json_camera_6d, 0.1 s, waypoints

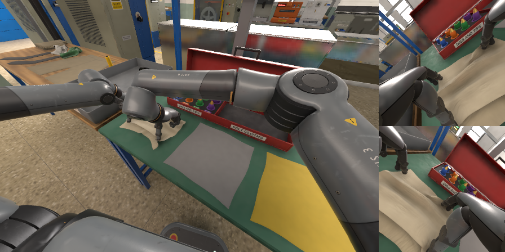R -91 10 538, 0 70 72, 52 -61 60, 96, tips 17 -13 122, 29 106 123, 6 105 125, -13 41 67. L -246 -64 613, 0 70 71, -52 61 -60, 96, tips 17 13 121, 29 -106 123, 6 -104 125, -13 -40 67. Base. Head 14 46. Camera 417, 0 -70 -72
{"right": {"position": [-0.091, 0.010, 0.538], "rotation": [-0.853, -0.373, 0.364, 0.521, -0.611, 0.595], "gripper": 0.096, "thumb": [0.017, -0.013, 0.122], "index": [0.029, 0.106, 0.123], "middle": [0.006, 0.105, 0.125], "ring": [-0.013, 0.041, 0.067]}, "left": {"position": [-0.246, -0.064, 0.613], "rotation": [0.857, 0.368, -0.361, -0.515, 0.612, -0.600], "gripper": 0.096, "thumb": [0.017, 0.013, 0.121], "index": [0.029, -0.106, 0.123], "middle": [0.006, -0.104, 0.125], "ring": [-0.013, -0.040, 0.067]}, "base": [0.000, 0.000, 0.000], "head": [0.249, 0.798]}

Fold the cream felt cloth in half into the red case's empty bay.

{"right": {"position": [-0.096, 0.004, 0.517], "rotation": [-0.853, -0.375, 0.362, 0.521, -0.646, 0.558], "gripper": 0.096, "thumb": [0.017, -0.013, 0.121], "index": [0.030, 0.106, 0.124], "middle": [0.006, 0.106, 0.125], "ring": [-0.013, 0.041, 0.066]}, "left": {"position": [-0.251, -0.074, 0.595], "rotation": [0.857, 0.369, -0.361, -0.515, 0.647, -0.562], "gripper": 0.096, "thumb": [0.017, 0.013, 0.121], "index": [0.029, -0.107, 0.123], "middle": [0.006, -0.107, 0.124], "ring": [-0.013, -0.040, 0.066]}, "base": [0.000, 0.000, 0.001], "head": [0.256, 0.794]}
